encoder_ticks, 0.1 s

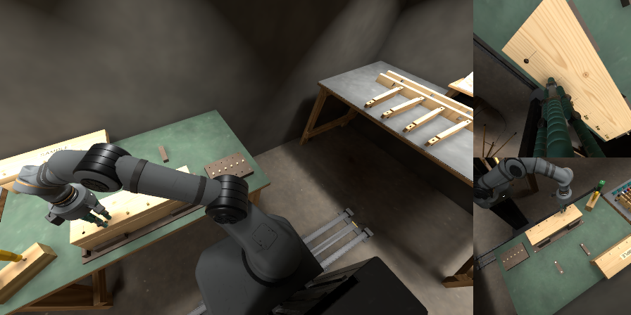R joints -18 -39 60 58 -21 74 -53, 473 458 158, 0 0 -100, 100 0 0, 20. Torso joints 859. Base. Camera 7 133 867, 55 -30 -78, -48 -88 0
1845,1599,2727,2708,1814,2886,1440,20,859,0,0,2048

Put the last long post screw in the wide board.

1867,1585,2689,2738,1811,2896,1429,20,859,0,0,2048
